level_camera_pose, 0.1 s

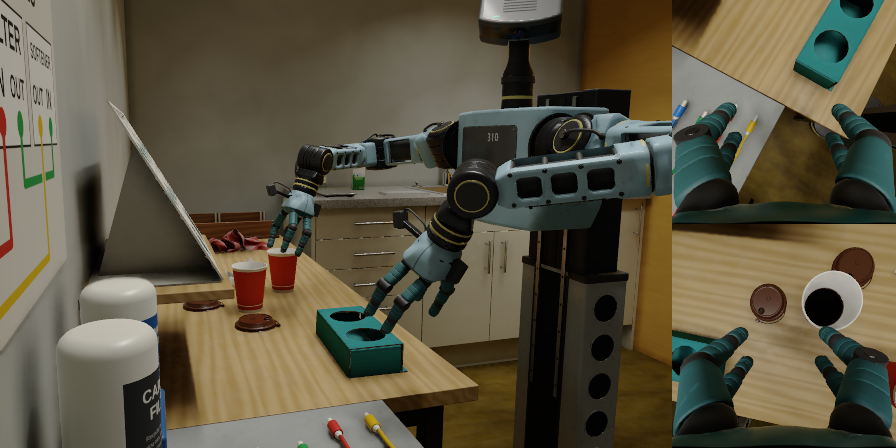R -119 250 1318, -32 91 -25, -45 8 89, 73, tips 19 -45 131, 19 45 132, -19 44 132, -19 -45 131. L 106 253 834, -36 86 35, 70 0 71, 99, tips 18 58 131, 19 -58 131, -19 -58 131, -19 57 131. Base. Camera 415, 0 15 99, 100 -1 0
R470563580468591475455508589073t500500500i500500500m500500500r500500500 L526563458464586535570500571099t500500500i500500500m500500500r500500500 B500500500

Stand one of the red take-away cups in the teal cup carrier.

R465561583460591486473503596085t500493500i500507500m500507500r500493500 L526563458464586535570500571100t500501500i500499500
